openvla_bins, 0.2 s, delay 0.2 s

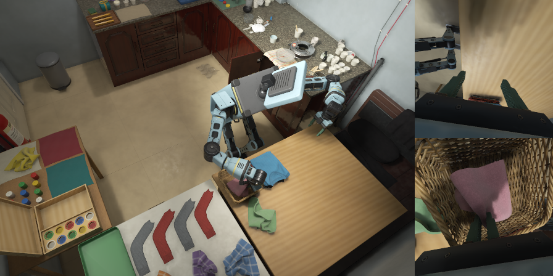R 257 291 1669, -14 35 92, -45 -86 26, 12. L 729 -56 1820, -33 65 69, 45 75 -49, 79. Base. Camera 2361, 3 -56 -83

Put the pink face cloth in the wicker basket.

128 126 126 128 128 128 14 128 128 128 128 128 128 184 128 128 128
